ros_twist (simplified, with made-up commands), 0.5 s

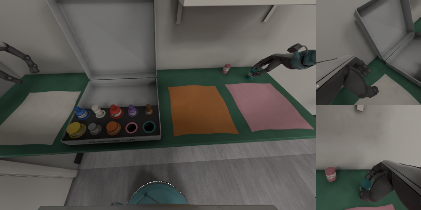R 682 -494 46, 23 41 -88, 88 -48 0, 39, tips 15 20 124, 21 73 126, 4 74 125. L 523 437 152, -3 -21 -98, -99 15 0, 43, tips 15 -18 124, 21 -76 126, 4 -76 126. Base. Camera 235 0 374, 59 0 -81, 0 -100 0

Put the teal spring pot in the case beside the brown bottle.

right_twist: {linear: {x: 0.000, y: 0.000, z: 0.000}, angular: {x: 0.00, y: 0.00, z: 0.00}}
right_gripper: {position: 0.024}
right_thumb: {thumb_x: 0.000, thumb_y: 0.006, thumb_z: 0.000}
right_index: {index_x: 0.000, index_y: -0.009, index_z: -0.001}
right_middle: {middle_x: 0.000, middle_y: -0.012, middle_z: 0.001}
left_twist: {linear: {x: 0.000, y: 0.000, z: 0.000}, angular: {x: 0.00, y: 0.00, z: 0.00}}
left_gripper: {position: 0.043}
left_thumb: {thumb_x: 0.000, thumb_y: 0.000, thumb_z: 0.000}
left_index: {index_x: 0.000, index_y: 0.000, index_z: 0.000}
left_middle: {middle_x: 0.000, middle_y: 0.000, middle_z: 0.000}
cmd_vel: {linear: {x: 0.000, y: 0.000}, angular: {z: 0.000}}
